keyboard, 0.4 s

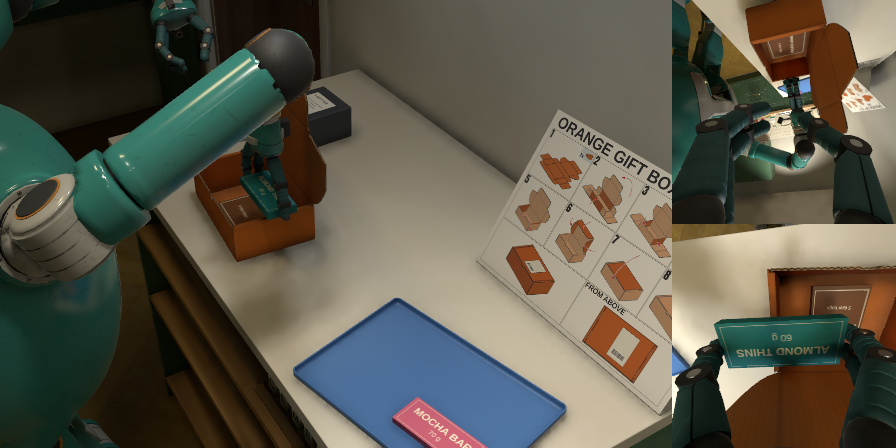R -133 824 1211, -1 100 -1, -46 1 89, 125, tips 0 -74 145, 12 68 146, -12 68 146. L -290 697 1481, 37 51 -77, 93 -21 31, 30, tips 0 24 146, 12 -23 147, -12 -23 147. Base. Camera 947, -1 60 80, 100 1 0

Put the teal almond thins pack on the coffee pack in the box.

R> a32 f1 w76 e1 x15
